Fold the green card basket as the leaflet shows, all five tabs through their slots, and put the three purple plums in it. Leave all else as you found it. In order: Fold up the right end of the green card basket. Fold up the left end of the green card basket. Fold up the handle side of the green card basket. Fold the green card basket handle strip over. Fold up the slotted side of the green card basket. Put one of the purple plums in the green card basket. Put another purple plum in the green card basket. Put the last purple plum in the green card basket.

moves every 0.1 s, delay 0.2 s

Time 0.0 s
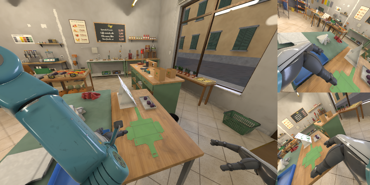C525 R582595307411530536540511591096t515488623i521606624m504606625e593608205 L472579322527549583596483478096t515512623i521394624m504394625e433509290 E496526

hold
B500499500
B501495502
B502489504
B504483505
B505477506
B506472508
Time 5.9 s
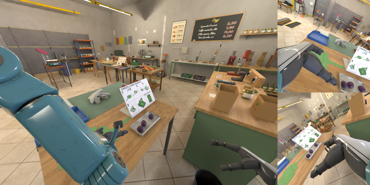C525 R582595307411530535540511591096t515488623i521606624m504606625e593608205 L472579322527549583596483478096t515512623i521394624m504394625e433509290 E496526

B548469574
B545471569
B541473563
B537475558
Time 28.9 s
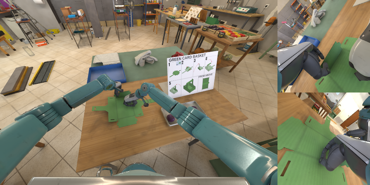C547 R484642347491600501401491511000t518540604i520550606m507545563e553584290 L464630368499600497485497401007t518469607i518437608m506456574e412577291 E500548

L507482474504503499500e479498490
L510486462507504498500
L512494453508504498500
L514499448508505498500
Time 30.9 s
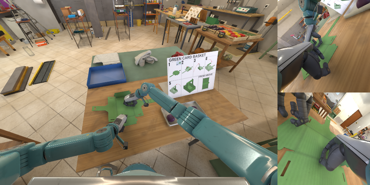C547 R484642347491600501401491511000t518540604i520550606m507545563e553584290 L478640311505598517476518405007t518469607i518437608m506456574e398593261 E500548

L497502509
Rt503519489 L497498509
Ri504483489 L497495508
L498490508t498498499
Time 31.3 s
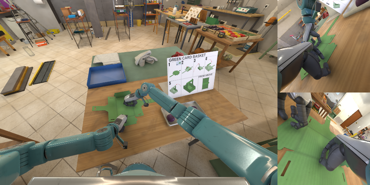C547 R484642347491600502401491511000t518540605i520550606m507545563e553584291 L478641312505599516475517405008t519470607i518437608m506456574e398593262 E500548

L498486508500499500500t498497498
L497484511500496500500t497496497
L496485513500493500500
L495486516501491500500t497495497
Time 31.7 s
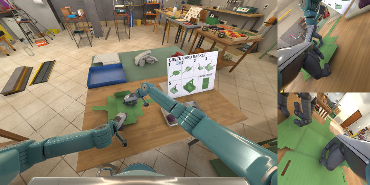C547 R484641347491600502401491511000t517540605i520550606m507545563e553584291 L477637313505599516476517404010t519472608i518437608m506456574e397592263 E500548

L495488518501490501500t498494497
L494491520501490501500t498494497
L493495520500491501500t499494498
L493497520500491500500e507499509
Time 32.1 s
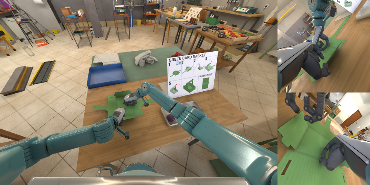C547 R484642348491600502401491511000t517541605i519550606m507545563e553584291 L476630318503598517487517402008t517470605i518437608m506456574e400592266 E500548

L493499519500491500500t500499501e507499509
L493501519500491500500t501501502
L494502518500491500500t501503504
L494504518500490500500t500505505
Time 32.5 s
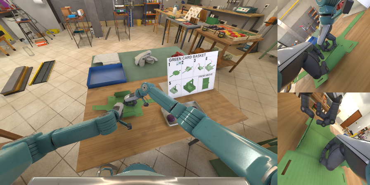C547 R484641347491600502401491511000t517541605i519550606m507545563e553584290 L474628325500598518500518402001t517463602i518437608m506456574e403592269 E500548

L493507517500490501500t500506505
L494510516500493500500t500506505
L495511515500495500500t500504503
L496512515
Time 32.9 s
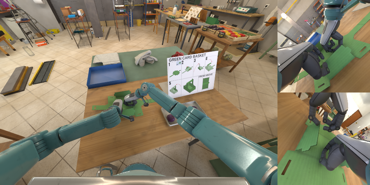C547 R484641347491600502401491511000t517541605i519550606m507545563e553584290 L471630332498598517513517402006t517468607i518437608m506456574e407593271 E500548

L497513515500499500500t501501500
L497514513
L497513510t501499499
L498510506t500498499
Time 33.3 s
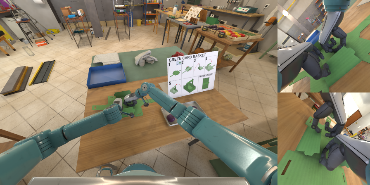C547 R484641347491600502401491511000t517541605i519550606m507545563e553584290 L470635337497599517516517403009t517471609i518437608m506456574e409594272 E500548

L499508504t500498499
Lt500498499
Lt500499499
Lt500499499
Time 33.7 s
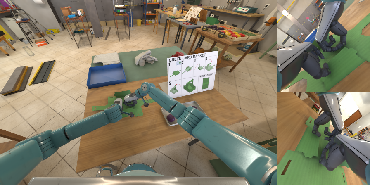C547 R484641347491600502401491511000t517541605i519550606m507545563e553584290 L469639340497598517516517403008t518470607i518437608m506456574e410594272 E500548

hold
hold
hold
hold
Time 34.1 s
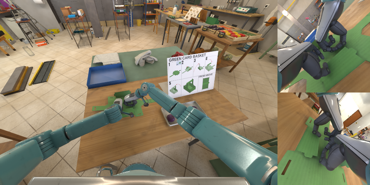C547 R484641347491600502401491511000t517541605i519550606m507545563e553584290 L469639340497598517516517403007t518468606i518437608m506456574e410594272 E500548

L499501502
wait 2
Lt500500501
L499501502
L499501502500501500500e498497503
hold
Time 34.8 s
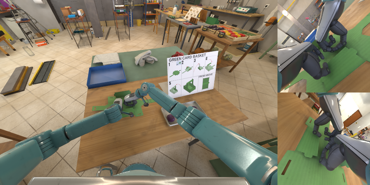C547 R484641347491600502401491511000t517541605i519550606m507545563e553584290 L469639340497598517516517403007t518468606i518437608m506456574e410594272 E500548

L499502502
hold
L499501502
L499500502
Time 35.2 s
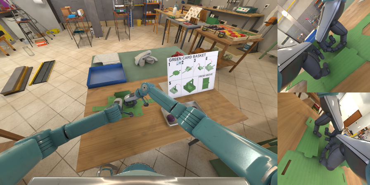C547 R484641347491600502401491511000t517541605i519550606m507545563e553584290 L469639340498598517515517403007t518469606i518437608m506456574e409593273 E500548

L500494499
L501487494t499500500
L503481487t499501500
L504479481
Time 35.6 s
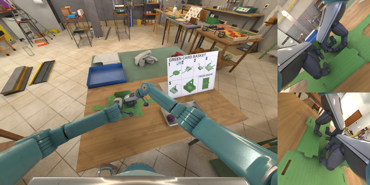C547 R484641347491600502401491511000t517541605i519550606m507545563e553584290 L469637340497598517515517403007t518468606i518437608m506456574e409593273 E500548

L506482476
L507488473t501500500
L505499474e498503493
L502508478
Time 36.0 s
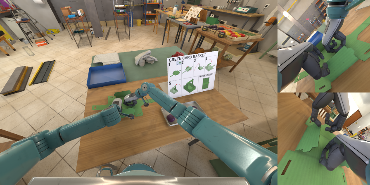C547 R484641347491600502401491511000t517541605i519550606m507545563e553584290 L471629331498598518515518403007t517469606i518437608m506456574e408593272 E500548

L500508486
L501504492
L501501497
L501500498
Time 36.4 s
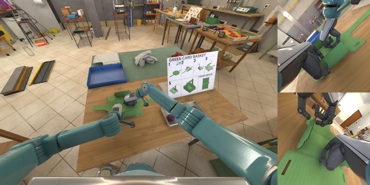C547 R484642347491600502401491511000t517541605i519550606m507545563e553584290 L472630323497598517515518403007t518469606i518437608m506456574e407595268 E500548

L500496502
L499491507500501500500
L497485513500505500500
L495482516500509500500
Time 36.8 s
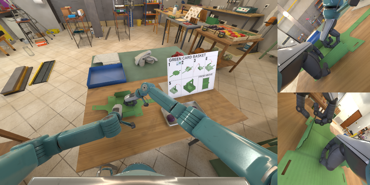C547 R484642347491600502401491511000t517541605i519550606m507545563e553584290 L472629323497598517515518403007t518469606i518437608m506456574e407595268 E500548

L494488522499514500500
L493495526499517500500
L492498529500518500500
L493499527500517500500
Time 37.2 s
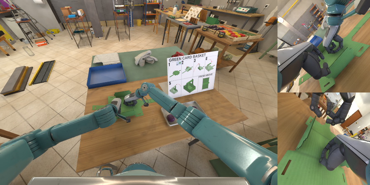C547 R484642347491600502401491511000t517541605i519550606m507545563e553584290 L470624330500599517500517401007t518469606i518437608m506456574e403590271 E500548

L495499518500511499500e488486505
hold
hold
hold
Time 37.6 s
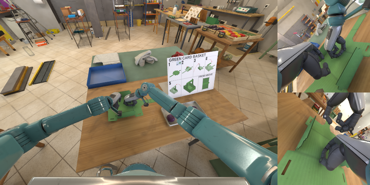C547 R484641347491600502401491511000t517541605i519550606m507545563e553584290 L468623339503599517481517403007t518469606i518437608m506456574e396583274 E500548

L500501500500500500500
hold
L500501500
hold
L500501500
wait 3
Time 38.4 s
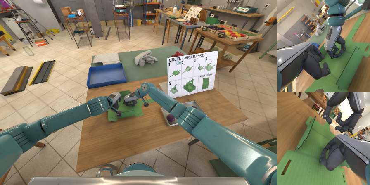C547 R484641347491600502401491511000t517541605i519550606m507545563e553584290 L468623339503599517481517403007t518469606i518437608m506456574e396583274 E500548

L503501490500494500500
L505501480500487500500
L506501475500483500500
L506501476500483500500
L506503477500484500500
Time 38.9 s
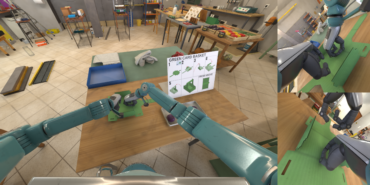C547 R484641347491600502401491511000t517541605i519550606m507545563e553584290 L469623334502599517489517402007t518469606i518437608m506456574e398586273 E500548

L505506479500486501500
L503515487500491501500e512510495
L502523495e504505495
L500518499
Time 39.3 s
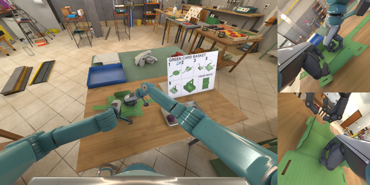C547 R484641347491600502401491511000t517541605i519550606m507545563e553584290 L471624324498598518512518402007t518469606i518437608m506456574e406593270 E500548

L501508497
L501501496
L501500496
hold
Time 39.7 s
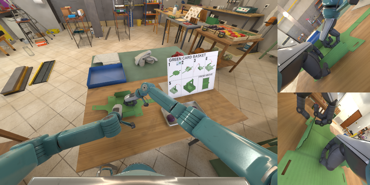C547 R484642347491600502401491511000t517541605i519550606m507545563e553584290 L472631322497598517515518403007t518469606i518437608m506456574e407595268 E500548

L500500501
L499496504
L498491508
L497485513500504500500
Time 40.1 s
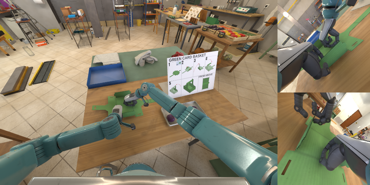C547 R484642347491600502401491511000t517541605i519550606m507545563e553584290 L472630321497598517514518403007t518469606i518437608m506456574e407595268 E500548

L496482517500509500500
L494488523499514500500
L493495527499517500500
L492498529500519500500
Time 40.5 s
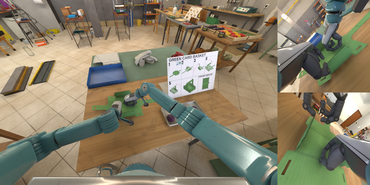C547 R484642347491600502401491511000t517541605i519550606m507545563e553584290 L471625326498598518509518402007t518469606i518437608m506456574e405592271 E500548

L493498527500518499500
L495499518500511499500
hold
hold
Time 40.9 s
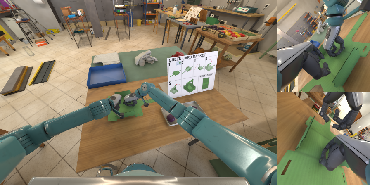C547 R484642347491600502401491511000t517541605i519550606m507545563e553584290 L469623337502599517484517403007t518469606i518437608m506456574e397584273 E500548

hold
R505496498499501499500 L499510503500503500500e497498499
R509484498 L499520505500506500500e496499498
R516482497500500502500t502513492i502490492m500500502 L503531508500509500500e501502498
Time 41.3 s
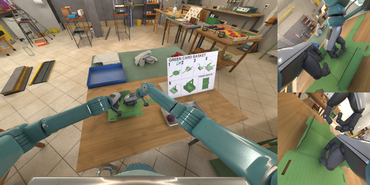C547 R484642347491600502401491511000t517541605i519550606m507545563e553584290 L468623339503599517480517403007t518469606i518437608m506456574e396583274 E500548

R522490493500498503500t501500499i500503498m500499505 L508537509500510500500e507507499
R526497490500497504500t500492501i498512500m500497508 L507533506500507500500e508508499
R526498490500497504500t500490502i498512501m500499509 L503525502
R526497490500497503500m500498504 L500518500
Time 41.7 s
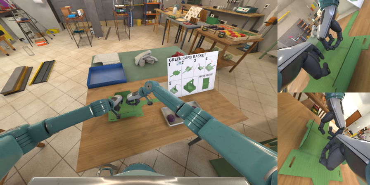C547 R490636345490599501401490511000t517541605i520551607m507545565e562586289 L470634341505599516469517406007t518469606i518437608m506456574e397584273 E500548

R524499490500496503500t500496500m500500502 L500513499
R520506493500497503500m500501502 L499509500500500500500t500500501
R515515495499498502500m500501501 L499509500
R508516498m499501501
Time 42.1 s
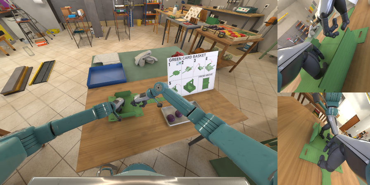C547 R501635341485599502401485506006t517531607i518562608m507542572e573589285 L471641342506598516467517407006t517468605i518437608m506456574e399586273 E500548

R502514499500499500500 Lt501501502
R495508500
R492502499500500500500m500500501 Lt501502503
R493497499
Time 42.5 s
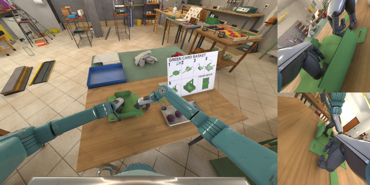C547 R505641339483599501402483504007t517531606i518563608m506543574e575591282 L471641342506599516467517407006t517468605i518437608m506456574e399586273 E500548

R493494499
R493489499t501502498 Lt501502503
R492486499t502503498
R489485499t502504497 Lt502503504
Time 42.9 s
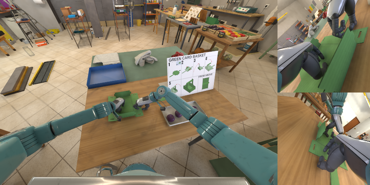C547 R503640339483599501401483504009t517529608i518563608m506543574e574591282 L470641342505599516467517407006t517468605i518437608m506456574e399586273 E500548

R487485498t502505497
R484486497t502506496
R482489497t501507496
R481493496t501507497 Lt503503504
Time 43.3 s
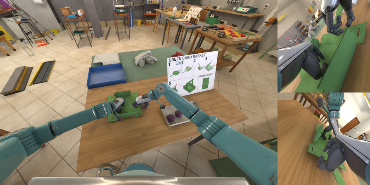C547 R501634339483599501401483504010t517528608i518563608m506543574e574590283 L470641342505599516467517407007t517468606i518437608m506456574e398586273 E500548

R484495497t500503499
R488495499t500498501
R489497499t499497502
R490499499
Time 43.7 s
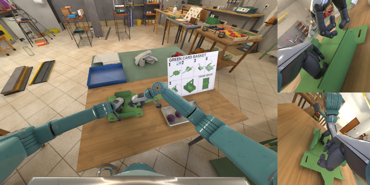C547 R495630337483599501402483504004t518534604i518563608m506543574e572590284 L471641343506599516467517407006t517468606i518437608m506456574e399586273 E500548

R492500499 Lt503504505
R494500500
R495501500 Lt503505505
R496501500
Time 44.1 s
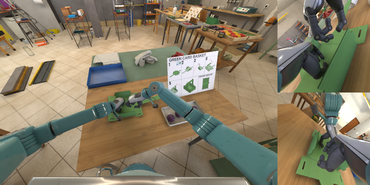C547 R491629336483599501402483504006t518532606i518563608m506543574e569590285 L470641343506599516467517407006t517468606i518437608m506456574e399586273 E500548

R497501500
Lt503505504
hold
hold
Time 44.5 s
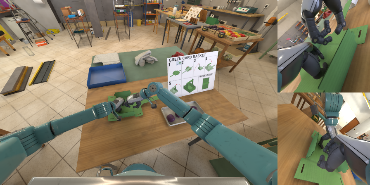C547 R489629336483599501402483504006t517532606i518563608m506543574e568590285 L470641343506598516467517407006t517468606i518437608m506456574e399586273 E500548

Lt503505504
hold
R501501502
hold
Lt503506504
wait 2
R517506504500501502500t500494501i500505500
R534512506500502505500
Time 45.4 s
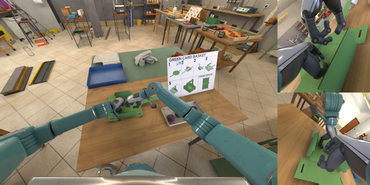C547 R489629336483599501402483504006t517532606i518563608m506543574e568590285 L470641343506598516467517407007t517469606i518437608m506456574e399586273 E500548

R538519507500501506500t500496500
R530523506500500504500
R516523504500500502500
R505518502
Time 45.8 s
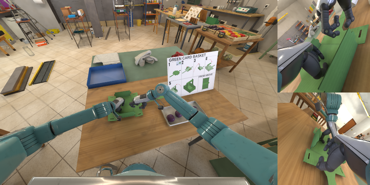C547 R499634338478597501403478506014t517526607i518567608m506543574e575592282 L470641343505599516467517407007t517469606i518437608m506456574e399586273 E500548

R494510499
R488503499
R488498498500500498500 Lt503505504
R492494499500500496500
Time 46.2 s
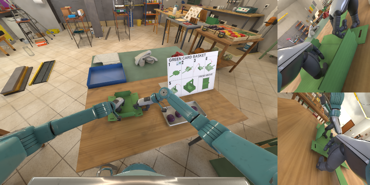C547 R503640339476597502403476506014t517526607i518568608m506543574e575593280 L470641343505598516467517407007t518469606i518437608m506456574e399586273 E500548

R494489500500500496500 Lt503504503
R492487499499500496500
R490486499i499500500
R489487499
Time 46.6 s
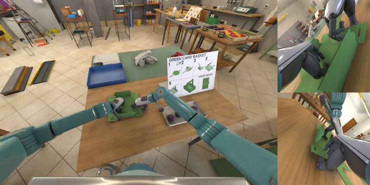C547 R499638338480598502402480506014t517526607i518568608m506543574e573592281 L470641343506599516467517407007t518469606i518437608m506456574e399586273 E500548

R488488498
R487489498e497495506 Lt503504503
R486491498
R487493498t499501499
